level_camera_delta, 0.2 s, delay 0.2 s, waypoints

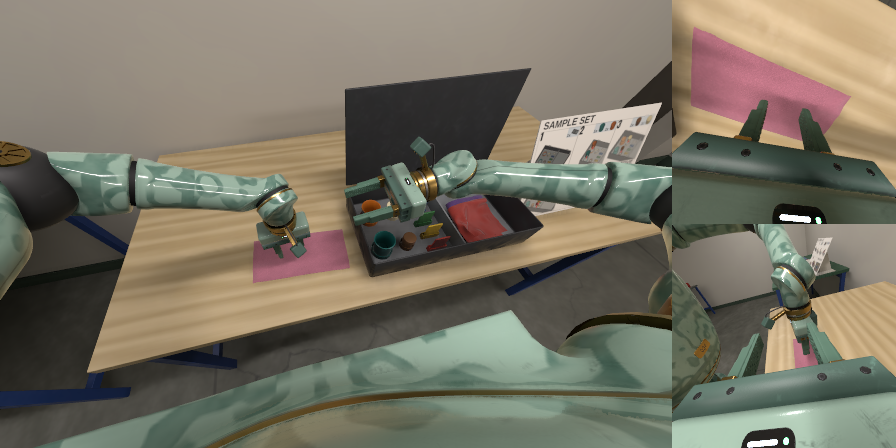R 38 345 286, -96 19 -22, -22 0 98, 62. L -120 527 283, 0 100 0, -95 0 -33, 45. Base. Head -14 55. Camera 604, 0 82 57, 100 0 0

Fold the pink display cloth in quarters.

R492490500496500517500 L515525509500512500500 B500500500 E501500
